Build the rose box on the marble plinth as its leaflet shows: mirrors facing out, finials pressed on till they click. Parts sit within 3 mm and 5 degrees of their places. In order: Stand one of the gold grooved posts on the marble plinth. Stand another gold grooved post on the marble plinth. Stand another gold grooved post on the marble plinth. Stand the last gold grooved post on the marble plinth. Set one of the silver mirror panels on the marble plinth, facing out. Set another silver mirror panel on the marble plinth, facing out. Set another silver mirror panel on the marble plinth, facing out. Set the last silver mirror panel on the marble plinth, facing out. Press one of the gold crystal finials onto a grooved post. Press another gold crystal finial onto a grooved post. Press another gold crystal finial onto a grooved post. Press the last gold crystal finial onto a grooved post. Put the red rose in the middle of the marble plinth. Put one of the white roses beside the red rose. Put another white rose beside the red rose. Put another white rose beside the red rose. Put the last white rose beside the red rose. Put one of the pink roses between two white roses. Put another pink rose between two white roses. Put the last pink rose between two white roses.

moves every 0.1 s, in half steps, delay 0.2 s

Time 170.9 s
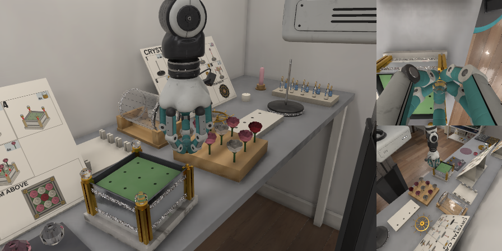C524 R497571379500600501502501400013t500486645i515495645m509512645r492512645l486496645e520409386

R503504501
hold
R503498501500498500500
hold
hold
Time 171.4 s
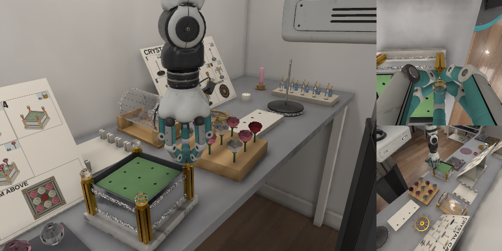C524 R496574377500600500502500400013t500486645i515495645m509512645r492512645l486496645e518412384

hold
hold
R504498503
R504498504
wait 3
R504508500
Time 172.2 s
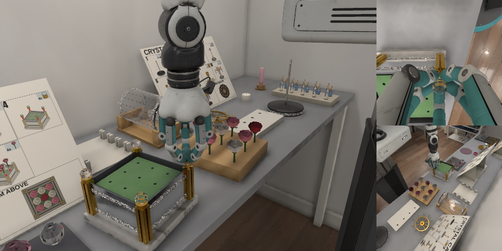C524 R496574377500600500503500400013t500486645i515495645m509512645r492512645l486496645e518412384

R504516500
R504518500
R503516501
R503516501
R503514501
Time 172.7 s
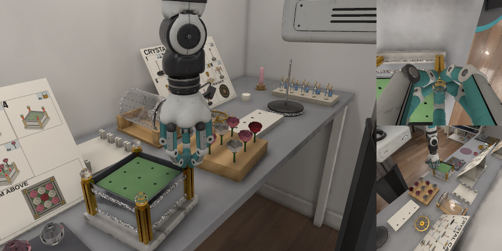C524 R497578377500600500503500400013t500486645i515495645m509512645r492512645l486496645e516415383

R503504501t500520487i476506484l527505481
R503498501
R503492501
R503488501
hold
